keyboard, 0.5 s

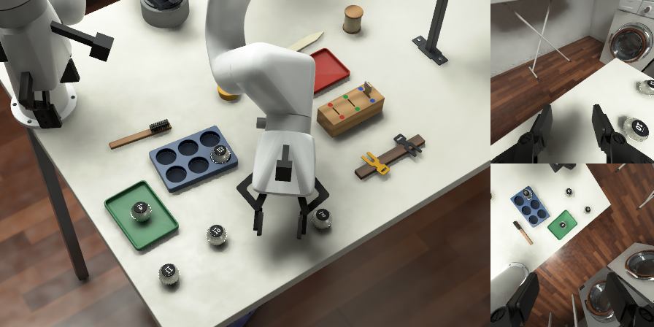R -268 884 769, 18 97 -14, -11 -12 -99, 89. L 55 1136 713, -9 53 -84, -99 0 10, 58. Camera 1197, 0 81 59, 100 0 0

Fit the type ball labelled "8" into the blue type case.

L> d43 r7 w32 q1
